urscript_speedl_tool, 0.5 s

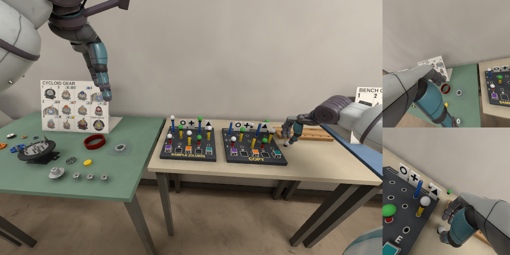R 502 474 606, 0 100 0, 7 0 100, 29, tips 21 33 154, 34 83 154, 9 83 155. L -249 143 419, 0 100 0, 50 0 -86, 119, tips 22 14 152, 30 -130 154, 6 -130 154. Base. Camera 1351, 0 56 83, 100 0 0

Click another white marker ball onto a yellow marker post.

speedl(in_tool([0.000, 0.000, 0.049, 0.00, 0.00, 0.00]), a=5) # right
rq_move(228) # right
set_thumb([0.001, 0.019, 0.000]) # right
set_index([0.000, -0.014, 0.001]) # right
set_middle([0.000, -0.019, 0.000]) # right
speedl(in_tool([0.000, 0.000, 0.000, 0.00, 0.00, 0.00]), a=5) # left
rq_move(0) # left
set_thumb([0.000, 0.000, 0.000]) # left
set_index([0.000, 0.000, 0.000]) # left
set_middle([0.000, 0.000, 0.000]) # left
set_base([0.000, 0.000, 0.000])
